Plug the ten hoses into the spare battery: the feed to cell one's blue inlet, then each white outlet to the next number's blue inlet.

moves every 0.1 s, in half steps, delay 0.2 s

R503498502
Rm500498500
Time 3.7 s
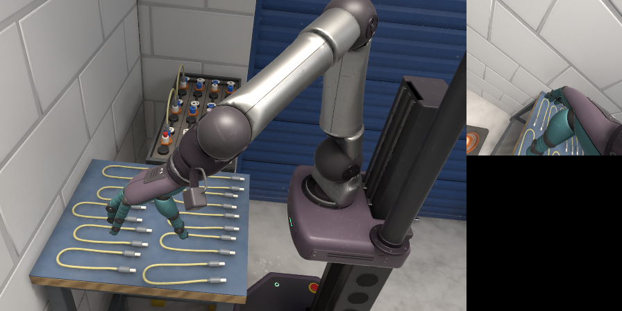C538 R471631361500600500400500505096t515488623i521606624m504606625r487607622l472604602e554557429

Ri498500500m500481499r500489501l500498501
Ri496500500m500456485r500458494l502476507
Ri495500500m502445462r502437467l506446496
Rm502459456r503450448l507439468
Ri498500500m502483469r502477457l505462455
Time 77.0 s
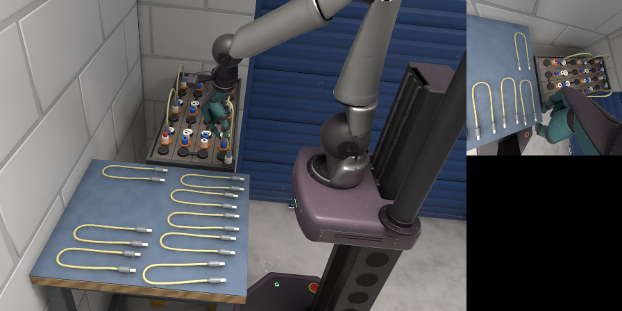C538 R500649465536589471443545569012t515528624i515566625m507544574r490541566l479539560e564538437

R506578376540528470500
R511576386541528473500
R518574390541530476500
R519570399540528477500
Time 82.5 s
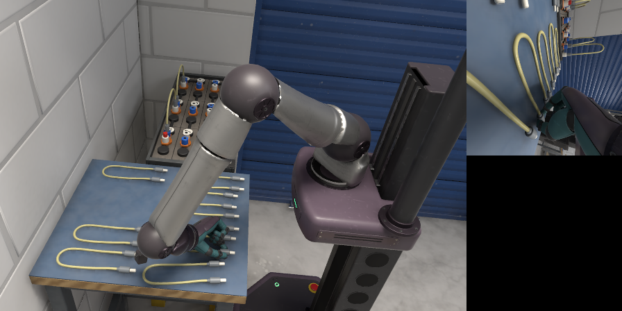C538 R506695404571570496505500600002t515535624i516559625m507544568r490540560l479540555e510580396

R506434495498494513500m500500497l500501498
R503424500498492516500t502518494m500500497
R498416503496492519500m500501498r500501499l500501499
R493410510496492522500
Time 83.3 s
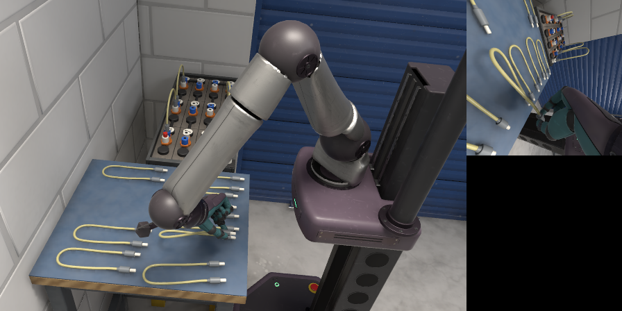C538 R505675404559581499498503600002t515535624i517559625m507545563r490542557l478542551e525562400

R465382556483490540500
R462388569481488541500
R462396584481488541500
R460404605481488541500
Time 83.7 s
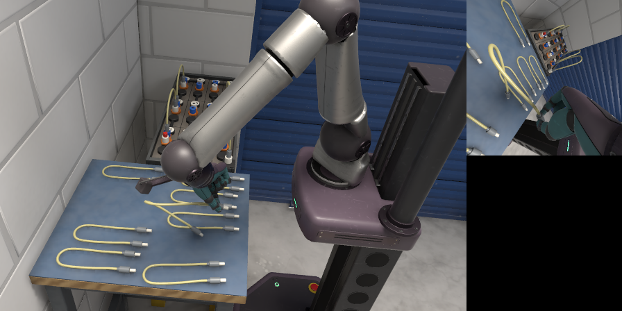C538 R499658410542590494492510599002t515535624i517559625m507545563r490543556l478542551e540548411

R457410626480488540500
R459420647480486540500
R461432661480486540500
R461444671481486538500
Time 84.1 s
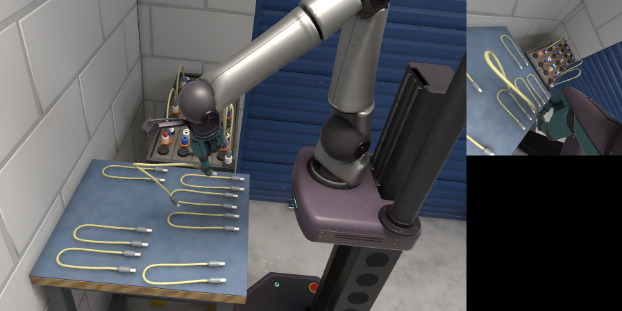C538 R492644426523596486482518597002t515535624i517559625m507545563r490543556l478542551e557540426

R464454676482486537500
R466464680483486535500
R467472683485488534500
R471480684484488531500
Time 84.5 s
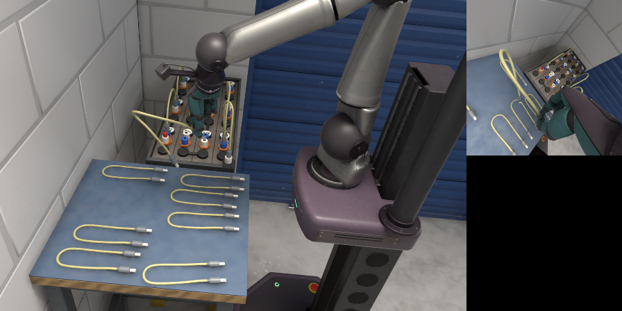C538 R485635450506597476471524593002t515535624i517559625m507545563r490543556l478542551e571538435

R474484683487490530500
R482490677489490527500
R489494667492492527500
R497500656493494525500t503518494
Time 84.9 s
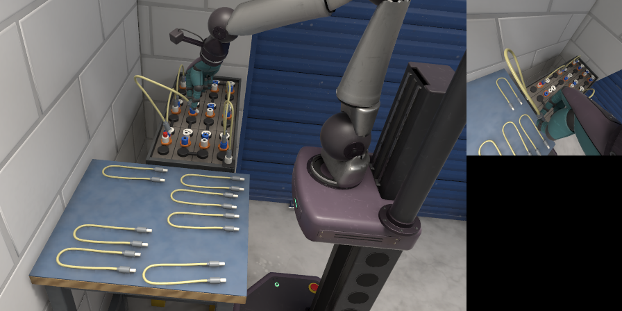C538 R480632473494595468462527589002t515535624i517559625m507545563r490543556l478542551e570538436

R503504648495494526500
R509508640496494525500
R516512635496496525500
R522514627497496523500
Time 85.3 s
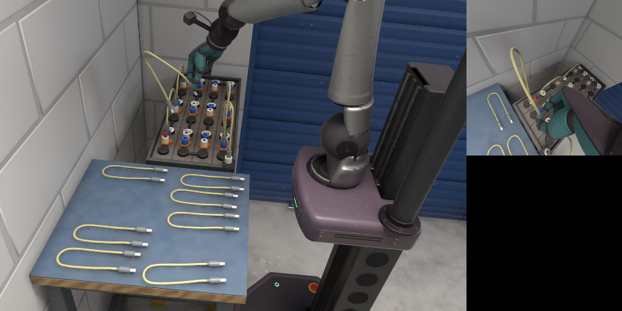C538 R478632500482591463455526585002t516535624i517559625m507545563r490543556l478542551e559539438

R527518621497498523500
R531520614499498522500
R538524609500500520500
R544528608502500521500
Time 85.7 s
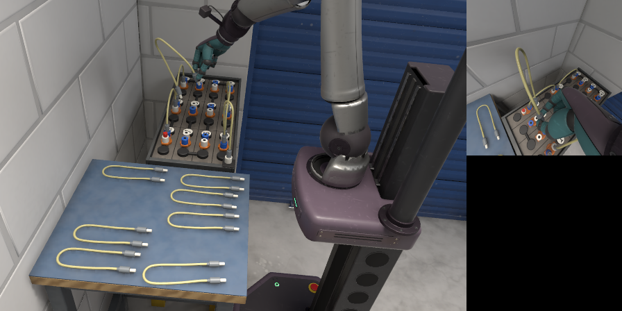C538 R481634519472588460450522584002t516535624i517559625m507545563r490543556l478542551e549542448

R552534610502502521500
R566544618502502524500
R577554624502504527500
R585568630504504528500e504562631
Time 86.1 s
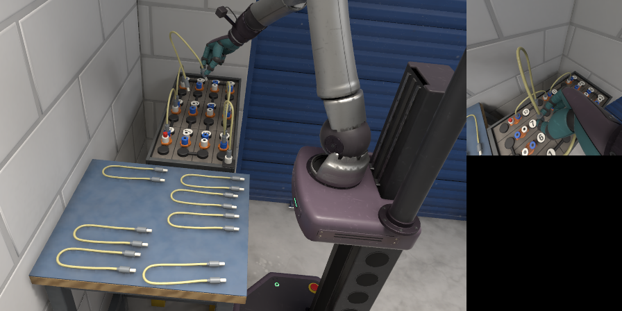C538 R487639536463584460448517584002t516535624i517559625m507545563r490543556l478542551e545546461

R589582628504504531500e514578641
R585596617503504530500
R576608602501502528500
R558614579501500526500
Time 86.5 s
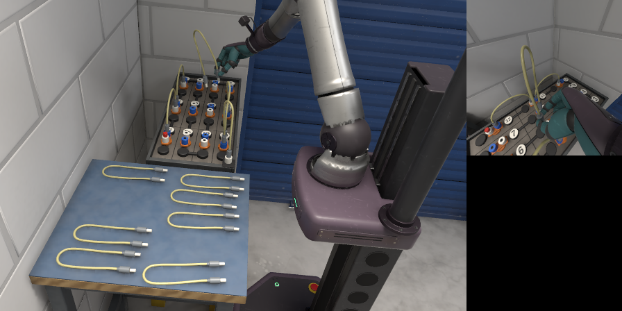C538 R498649555451578462448509585002t516535624i517559625m507545563r490543556l478542551e545554479

R545618557500498523500
R529612535498498519500
R520600517498496516500
R510580507
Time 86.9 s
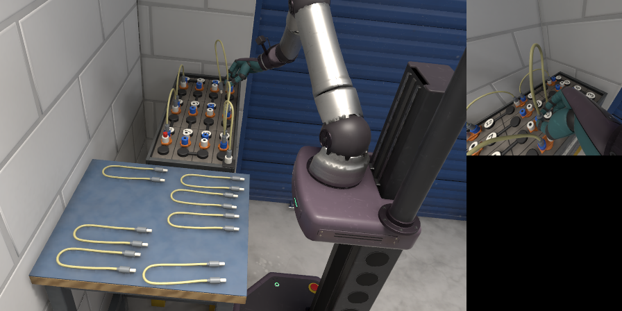C538 R507666568441571461447502585002t516535624i517559625m507545563r490543556l478542551e550569499

R503558500498498506500
R502536497
R501518496499500502500
hold
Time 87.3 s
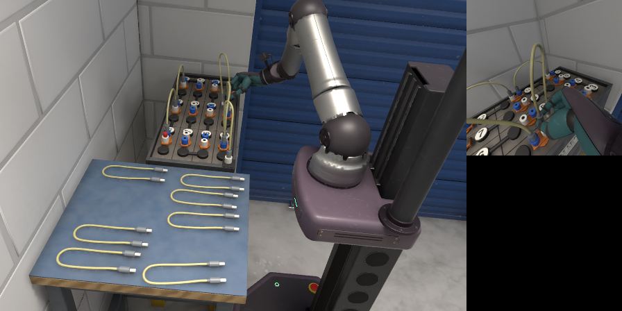C538 R508678570438567459445500584002t516535624i517559625m507545563r490543556l478542551e553581509

hold
R501498498
hold
hold
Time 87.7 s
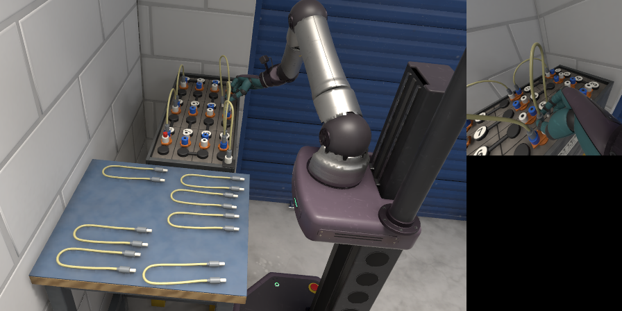C538 R508680569438567459445500584002t516535624i517559625m507545563r490543556l478542551e553582510

hold
R500498497
R501498496
hold
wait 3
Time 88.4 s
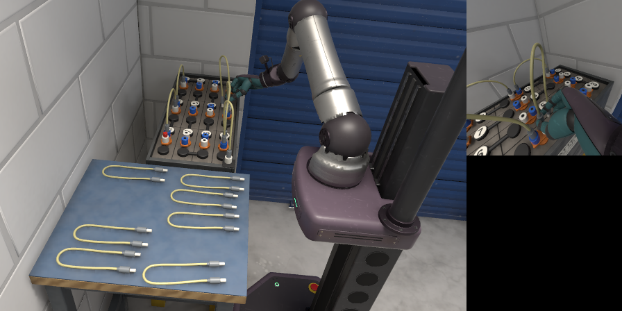C538 R508680569438567459445500584002t516535624i517559625m507545563r490543556l478542551e553582510

R503502500
R506506499502500501500
R506510499
R506510499
R504510498
R503508500
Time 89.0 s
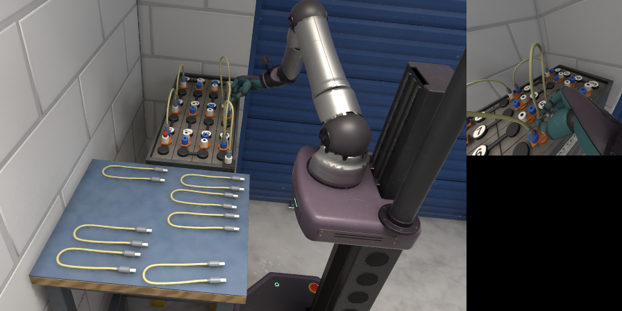C538 R509681569438567459445500584002t516535624i517559625m507545563r490543556l478542551e553583510

R501508498
hold
hold
hold
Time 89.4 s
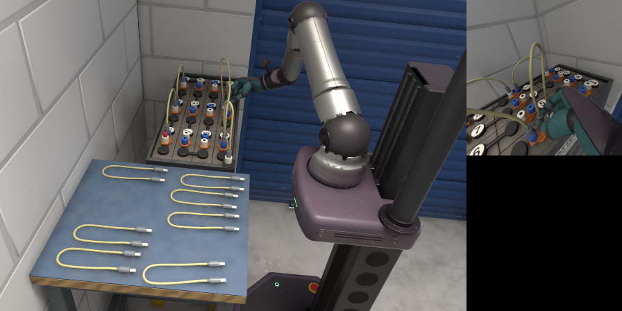C538 R509682570438567459445500584002t516535624i517559625m507545563r490543556l478542551e554584511

R500500497
hold
hold
hold
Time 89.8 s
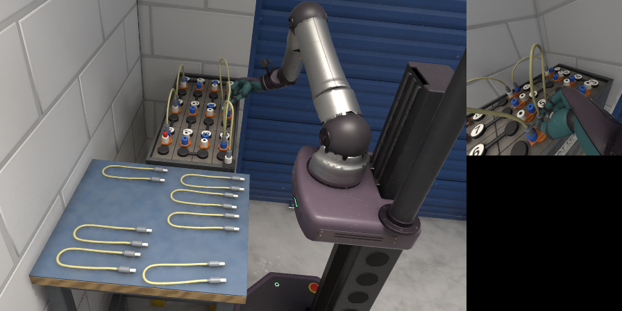C538 R509683570438567460445499584002t516535624i517559625m507545563r490543556l478542551e554584511

hold
hold
hold
R500504497
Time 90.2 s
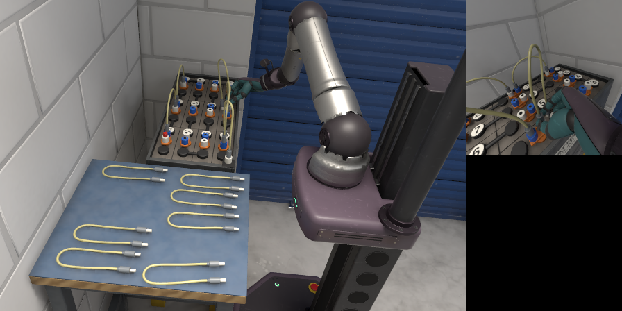C538 R509683569438567460445500584002t516535624i517559625m507545563r490543556l478542551e553584511

R500506497
R500510497
R501512496
R501514496
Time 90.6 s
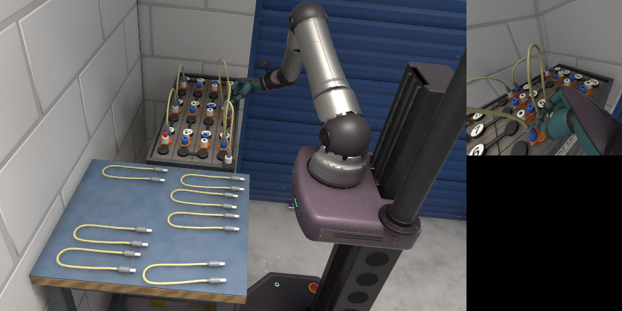C538 R509683569437567460445499584002t517535624i517559625m507545563r490543556l478542551e553584511

R501516496
R501518496
R500520493e492512504
hold
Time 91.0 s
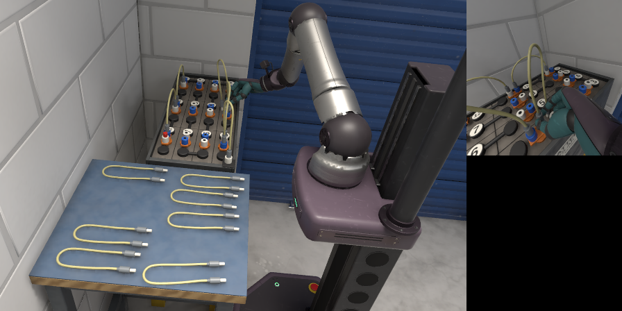C538 R509684570437567460445499584002t519535624i517559625m507545563r490543556l478542551e554585512

Rt498517493
hold
hold
hold
